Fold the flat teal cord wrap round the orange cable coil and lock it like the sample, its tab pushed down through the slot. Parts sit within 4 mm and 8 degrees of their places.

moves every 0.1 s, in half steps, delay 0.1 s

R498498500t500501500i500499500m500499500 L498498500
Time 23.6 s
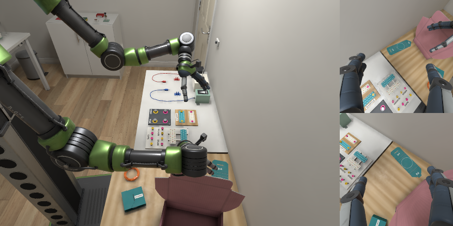C543 R537664360544582538567499426126t500425646i512574647m488574647e438618333 L538636429544574449430493429126t500575645i512426647m488426647e441608455

R496498504t500509500i500491500m500491500 L494500504500496500500
R494496510t500512500i500488500m500488500 L486502510500490500500
R492494522500502500500t500511500i500489500m500489500 L472506522502480500500
R490492532t500510499i500491499m500491499 L460510534502470500500
R488490544500504498500t500509501i500494501m500494501 L450512542502462502500
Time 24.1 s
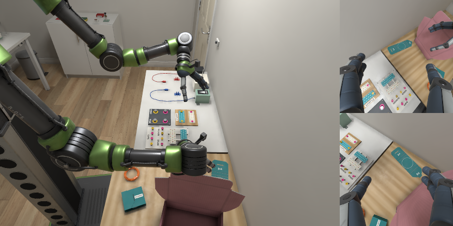C543 R537664362544582538566499425106t500438646i512561647m488561647e437619334 L536637431547574452435493425126t500575645i512426647m488426647e435611455

R486488554498504498500t500502500i500498500m500498500 L442514548502456502500
R484486564498504498500t500507501i500494501m500494501 L438516552502452502500
R484484570498504500500t500518500i500486500m500486500 L434518556502452500500
R482484572500504500500t500503500i500498500m500498500 L430518560502452500500
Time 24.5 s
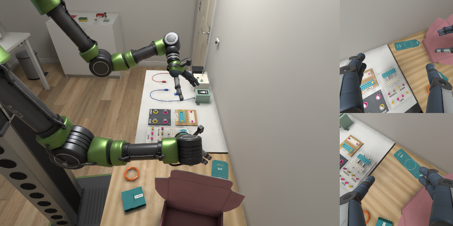C543 R535662370545582536565497424091t500446646i512554647m488554647e434620337 L527639439556575466455493411126t500575645i512426647m488426647e419619454

R482484574500506500500t500493499i500504499m500504499 L426518564502450500500
R480484574t500489499 L420520570502450500500
R480484574500506498500 L412522576502450500500
R480484574 L406524582502452500500
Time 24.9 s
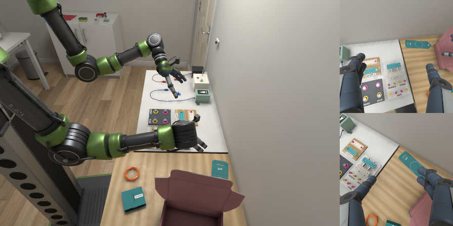C543 R532660382546582534563497422093t500444646i512554647m488554647e431621340 L516642449563576483480494402126t500575645i512426647m488426647e402624451

R482484574498506498500i500501500m500501500 L400524586502456500500
R482484576 L398524588502458500500
R482484576500506500500 L398524590502462500500
R482484574500504500500 L396524590502466500500
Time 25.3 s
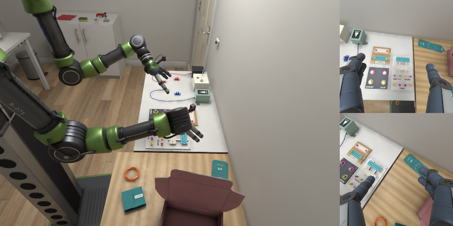C543 R529657394547582532560496420095t500443646i512556647m488556647e430621343 L500647464565576499505495400126t500575645i512426647m488426647e385625445

R482484574500504500500 L396522590502470500500
R482484574500504498500 L396522590502474498500
R482484574500506498500 L396520590502476498500
R482484574 L394520590502476498500
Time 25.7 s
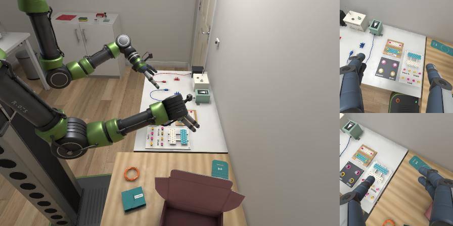C543 R527655406549582530558496419095t500443646i512556647m488556647e429621346 L484650479565575510521495402126t500575645i512426647m488426647e376624437

R482484574500506500500 L394520588502476500500
R482484572498504500500 L394518588502474500500
R482486570498504500500 L394518588504474500500
R484486562500504498500 L396516586504470502500
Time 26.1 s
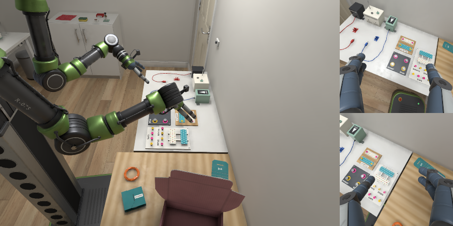C543 R524653418550582528556495417095t500443646i512556647m488556647e430620350 L467653493564575520534496406126t500575645i512426647m488426647e375623429

R486488554500504498500 L400514582506464502500
R488490544 L414512570506466502500
R490492532500502500500 L432508554506470502500
R492494520 L454506534504478502500
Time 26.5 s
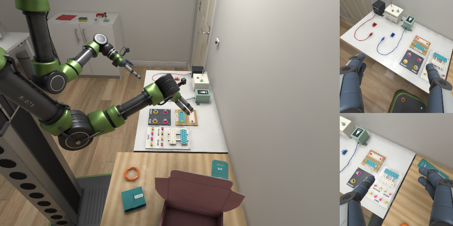C543 R522651427551582527554494416095t500443646i512556647m488556647e431619353 L451656506559574532550498413126t500575645i512426647m488426647e378622423

R496496510
hold
R498498500 L496498502
hold
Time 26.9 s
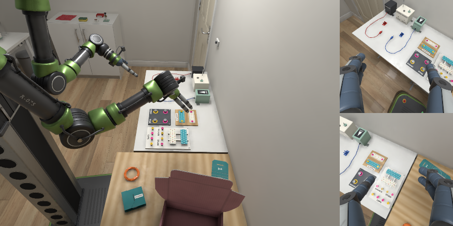C543 R522651429551582527554494416095t500443646i512556647m488556647e431619354 L447657510556574537556500417126t500575645i512426647m488426647e379622422

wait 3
R496498498 L498498498
R496496496 L496498496
hold
hold
L498498498
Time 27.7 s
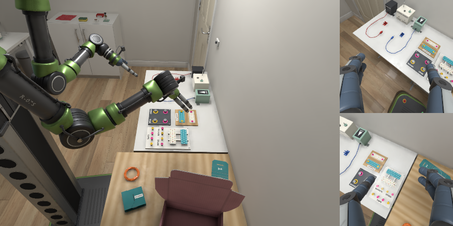C543 R521651429551582527554494416095t500443646i512556647m488556647e431619354 L447656510555574538556500417126t500575645i512426647m488426647e378622422

hold
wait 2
B499503496
B497507489
B496512482
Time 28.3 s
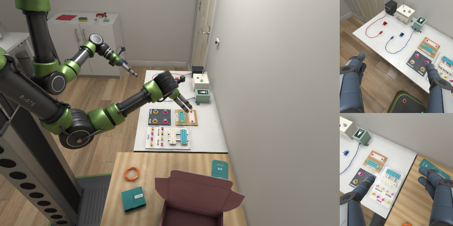C543 R522651427551582526552495415095t500443646i512556647m488556647e429619354 L448656509556574537555500417126t500575645i512426647m488426647e378622423

B494517475
B493522468
B491526461
B490530455
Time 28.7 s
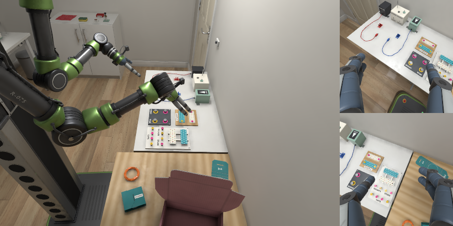C543 R520650422553582521544494410095t500443646i512556647m488556647e422619358 L455656511559574531547500412126t500575645i512426647m488426647e377622431

B489535449
B488539443
B487542438
B486545434
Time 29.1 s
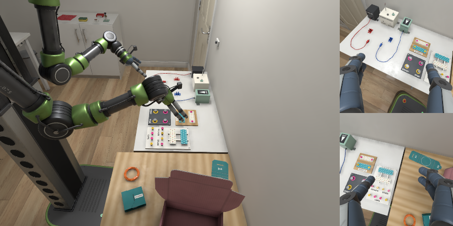C543 R517650413556582512529494404095t500443646i512556647m488556647e409619366 L468656511564574521532500405126t500575645i512426647m488426647e378622446

B486548429
B485550425
B485552422
B484554420
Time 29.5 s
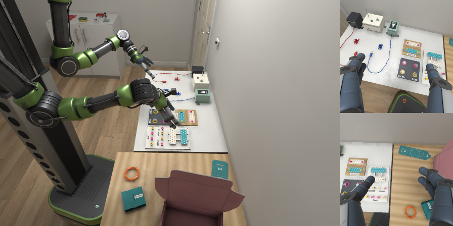C543 R510650401557582499507494400095t500443646i512556647m488556647e395619380 L484656508567574506510500400126t500575645i512426647m488426647e382622464

B484556418
B484557417
B484557416
R500500502 B483557416
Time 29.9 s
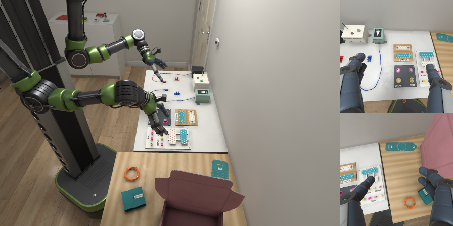C543 R500650391555582485481494402095t500443646i512556647m488556647e383619399 L501656501566574489485500401126t500575645i512426647m488426647e391622484

B483557416
B484556417
B485555419
B485553422
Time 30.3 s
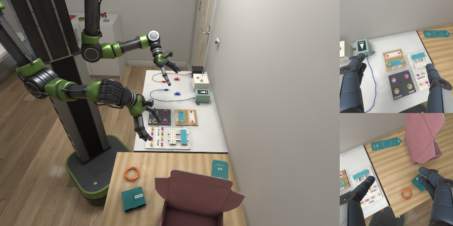C543 R487650384550582472458494410095t500443646i512556647m488556647e376619420 L516656490561574473460500408126t500575645i512426647m488426647e405622501

B485551425
B485548429
B486545433
B487542437
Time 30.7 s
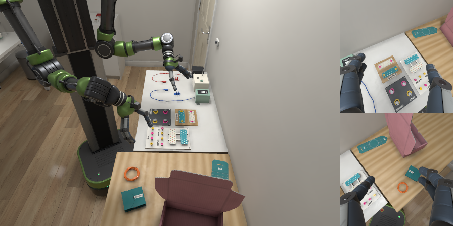C543 R476651380542582462439494421095t500443646i512556647m488556647e374619439 L527656477554574461441500419126t500575645i512426647m488426647e421622512

B488539442
B488535448
B490531454
B491527460
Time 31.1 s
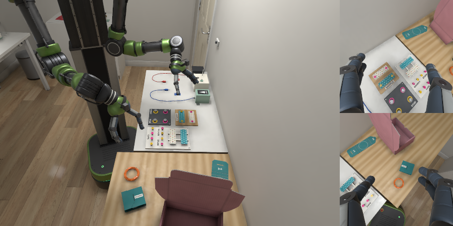C543 R466651378535582455427494432095t500443646i512556647m488556647e376619454 L532656466547574452429500429126t500575645i512426647m488426647e433622518

B493523466
B494518473
B495513481
B497508488
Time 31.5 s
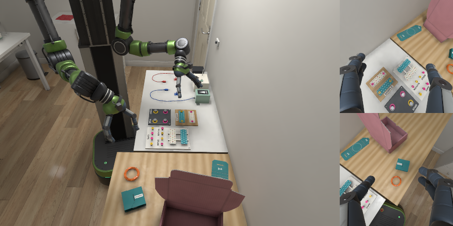C543 R462651378531582452422494438095t500443646i512556647m488556647e378619461 L535656460543574449423500436126t500575645i512426647m488426647e440622520

hold
hold
hold
L504498484502496502500
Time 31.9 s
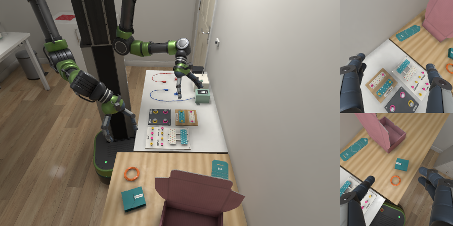C543 R461651378531582452421494439095t500443646i512556647m488556647e378619462 L534656459542574448423500436126t500575645i512426647m488426647e441622520

L516496466502492504500
L530496434504488506500
R502500502 L540494408506482508500
L546492384508478510500
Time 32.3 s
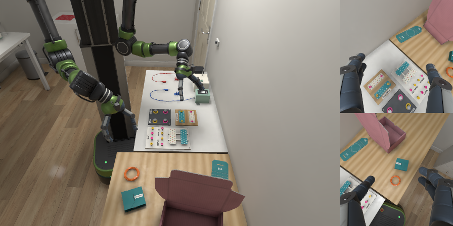C543 R461651378531582452421494439095t500443646i512556647m488556647e378619462 L539656451543577453427499432126t500575645i512426647m488426647e448624521

R500500498 L548490372508476512500
R500500498 L550488366508476512500
R500500498 L552488364508476512500
L552488364508476512500
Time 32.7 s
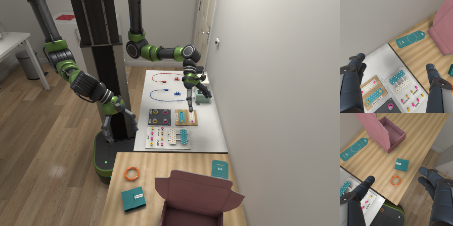C543 R461651378531582452421494439095t500443646i512556647m488556647e378619462 L547655431543582463437498423126t500575645i512426647m488426647e465625514

R500500500 L552488366508474512500
R500500498 L552488366508474514500
R500500498 L552488366510474514500
R500500498 L554488366510476512500
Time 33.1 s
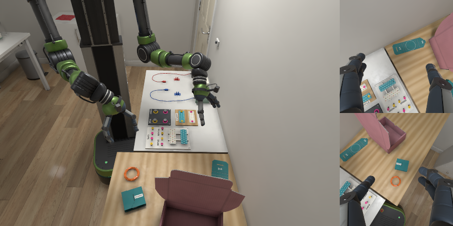C543 R462651377531582452421494439095t500443646i512556647m488556647e378619461 L556654409541587473449498414126t500575645i512426647m488426647e481623498

R500500498 L552488366510476512500
L552488366508476512500
R500500500 L552488368508476512500
L552488372508476512500
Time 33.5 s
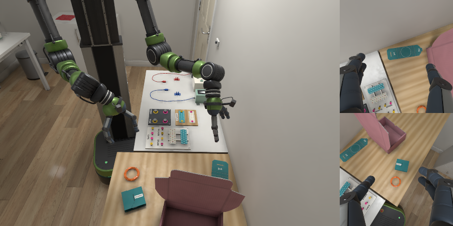C543 R462651377531582452421494439095t500443646i512556647m488556647e379619461 L566653388538591484461500408126t500575645i512426647m488426647e495613479

L548488378508476510500
L540488398506480508500
R498498500 L530490424504486506500
L518492456502492504500
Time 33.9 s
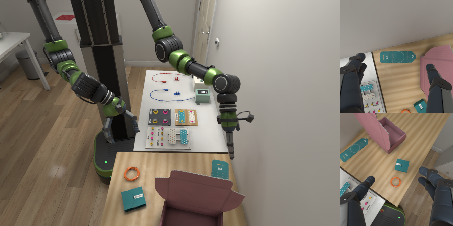C543 R462652377531582452421494439095t500443646i512556647m488556647e379619461 L573652370534594492472502404126t500575645i512426647m488426647e506597461

hold
L500496496
hold
hold
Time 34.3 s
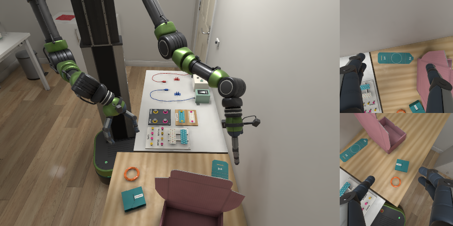C543 R462651377531582452421494439095t500443646i512556647m488556647e379619461 L574652367533594493473502404126t500575645i512426647m488426647e508593458

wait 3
L496496502
hold
hold
R496500502 L496498502
R496508502e502508498 L496506502e502502496
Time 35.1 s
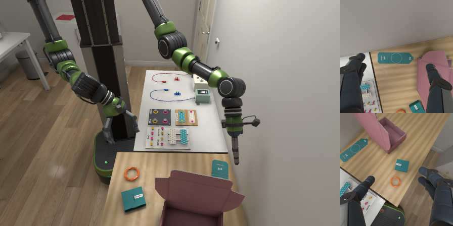C543 R462651377531582452421494439095t500443646i512556647m488556647e379619461 L574652367533594493473502404126t500575645i512426647m488426647e508593458

R498518502e502518498 L496516502e502514496
R498530502e502530498 L496528502e502526496
R498540502e502542496 L496538502e502538496
R498550502e502550498 L498550502e502546496
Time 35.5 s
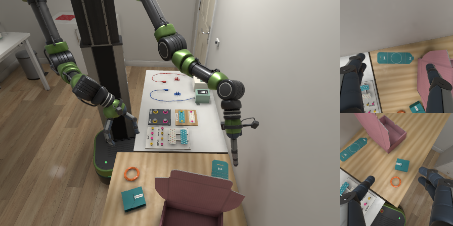C543 R462656377531582452421494439095t500443646i512556647m488556647e379623461 L574656367533594493473502404126t500575645i512426647m488426647e508597458

R498562502e502556498 L498560502e502550494
R498566502e502556498 L498564502e502552494
R498564502e502556498 L498562502e502552496
R496560502e502556498 L496558502e502552496
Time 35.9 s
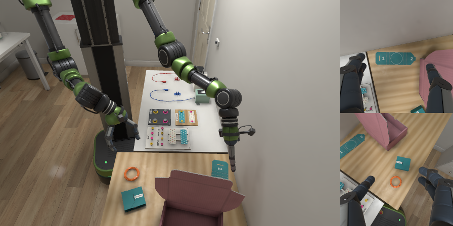C543 R463666377531582452421494439095t500443646i512556647m488556647e379632461 L574666367533594493473502404126t500575645i512426647m488426647e508606457

R496556502e502556498 L496556504e502552496
R496554502e502554496 L496552504e502552496
R498554502e502554496 L498552502e502550496
R498552502e502554496 L498550502e502550496
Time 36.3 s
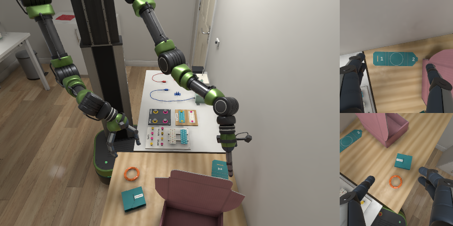C543 R462675377531582452421494439095t500443646i512556647m488556647e379641461 L574676367533594493473502404126t500575645i512426647m488426647e508615457

R498554500e502554496 L498554502e502550494
R498552500e502554496 L496552502e502550496
R498552500e502554496 L496552502e502550496
R498554502e502554498 L496552502e502550496
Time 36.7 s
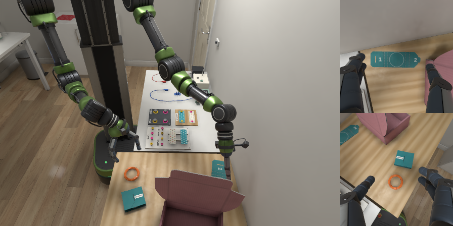C543 R462684377531582452421494439095t500443646i512556647m488556647e379650461 L574685367533594493473502404126t500575645i512426647m488426647e508624457

R498552502e502554498 L498552502e502550496
R498554502e502554498 L498552502e502550496
R498556502e502554498 L498554502e502550496
R498552502e502554498 L498550502e502550496
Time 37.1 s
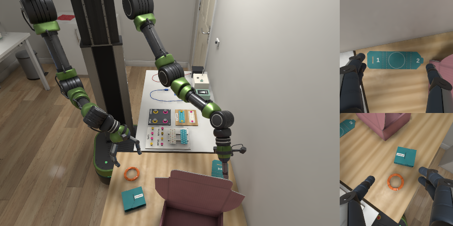C543 R462693377531582452421494439095t500443646i512556647m488556647e379659461 L574694367533594493473502404126t500575645i512426647m488426647e508633457

R498552502e502554498 L496550502e502552496
R496554502e502554498 L496552502e502552496
R496552502e502554498 L496552502e502552496
R496554502e502554498 L498554502e502550496
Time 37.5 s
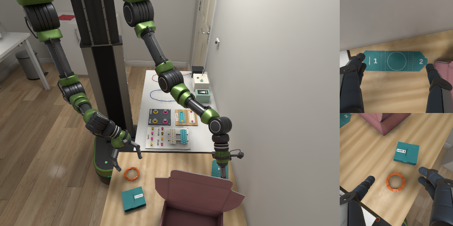C543 R462702377531582452421494439095t500443646i512556647m488556647e379668461 L574702367533594493473502404126t500575645i512426647m488426647e508642457

R498552500e502554496 L498550502e502550496
R498554500e502554496 L498552502e502550496
R498552500e502554496 L498550502e502552496
R498546502e502554496 L498546502e502552498
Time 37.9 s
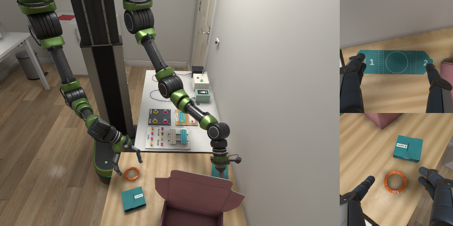C543 R462711377531582452421494439095t500443646i512556647m488556647e379676461 L574711367533594493473502404126t500575645i512426647m488426647e508650457

R498538502e502550496 L498536502e500550498
R498526502e502536496 L498524502e500534498
hold
hold
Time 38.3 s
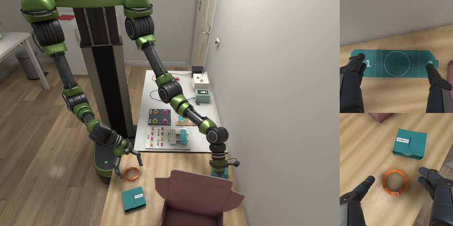C543 R462716377531582452421494439095t500443646i512556647m488556647e379683461 L574716367533594493473502404126t500575645i512426647m488426647e508657457

R498500502
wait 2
R498514504500496500500t500504500i500496500m500496500
R500530506500492500500t500503500i500498500m500498500
R498542506500490500500i500497500m500497500
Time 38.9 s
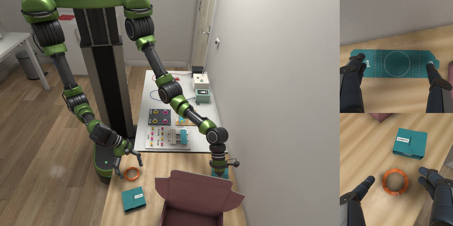C543 R462717377531582452422494438092t500445646i512554647m488554647e379683461 L574716367533594493473502404126t500575645i512426647m488426647e508657457

R498546504t500503500i500497500m500497500
R498542504t500508500i500494500m500494500
R498536502500498500500t500502500i500498500m500498500
Rt500498500i500501500m500501500
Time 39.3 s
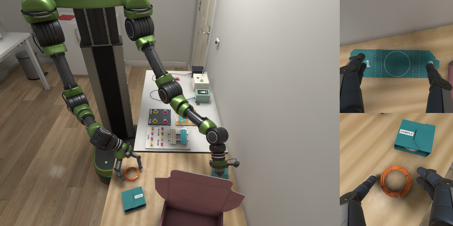C543 R462724377533582454424494435082t500450646i512550647m488550647e378684461 L574716367533594493473502404126t500575645i512426647m488426647e508657457

R498510502
Rm500502500
Rt500504500i500496500m500496500
Rm500495500
Ri500495500
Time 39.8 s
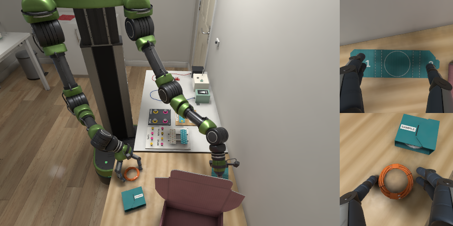C543 R463726377533582454424494435082t500450646i512549647m488550646e378684461 L574716367533594493473502404126t500575645i512426647m488426647e508657457

Rt500505500i500495500m500495500
Ri500495500m500495500
Rt500505500i500496500m500494500
Rt500504500
Rt500501500i500499500m500499500
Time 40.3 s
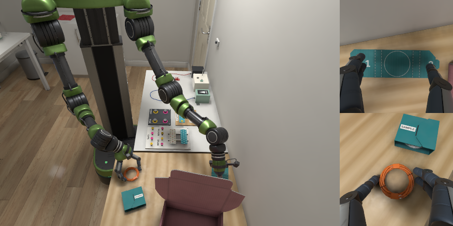C543 R462726377533582454424494435074t500454646i512543647m488547646e378684461 L574716367533594493473502404126t500575645i512426647m488426647e508657457

Rt500504500i500496500m500495501
Rt500509499i500493499m500492500
R498500502t500512499i500491499m500489500
R500484502t500509499
R498462500
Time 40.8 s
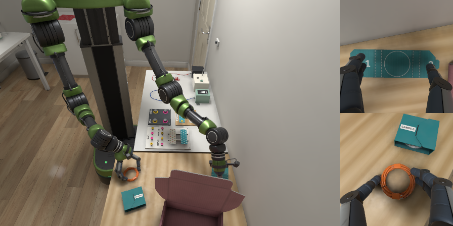C543 R462726377533582454424494435067t500458645i512538646m488547646e378684461 L574716367533594493473502404126t500575645i512426647m488426647e508657457

R498434496t500506500i500497500m500491500
R496418488t500504500i500498500m500492500
R492422464t500503500i500499500m500493500
R488438434500498500500t500502500i500500501m500494500
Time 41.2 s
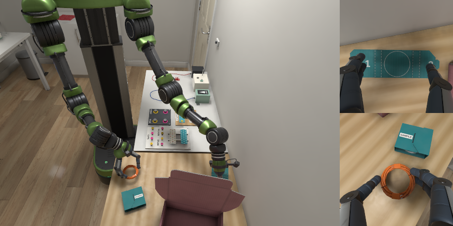C543 R462716376533582454424494435068t500458645i512537646m488547646e380682459 L574716367533594493473502404126t500575645i512426647m488426647e508657457

R486458406i500501500
R482476390t500502500m500495500
R482484384500498500500t500502500
R480488384
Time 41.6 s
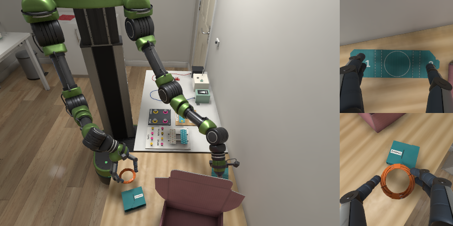C543 R461710362534582454425494434069t500457645i512538646m488547646e383676446 L574717367533594493473502404126t500575645i512426647m488426647e508657457

R482490400500498500500
R484492422
R490494452t500503500m500494500
hold
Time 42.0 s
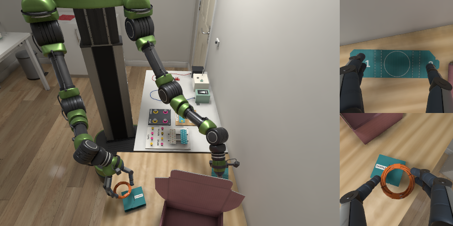C543 R459709346534582455426494433069t500457645i512538646m488547646e386668435 L574716367533594493473502404126t500575645i512426647m488426647e508658457

hold
hold
hold
L496516502
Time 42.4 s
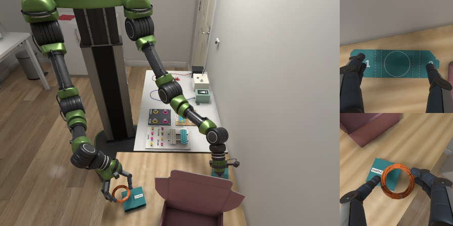C543 R458709344534582455426494433069t500457645i512538646m488547646e386668434 L574716367533594493473502404126t500575645i512426647m488426647e508658458

L494534502
L494548502
L494550502
L496540502
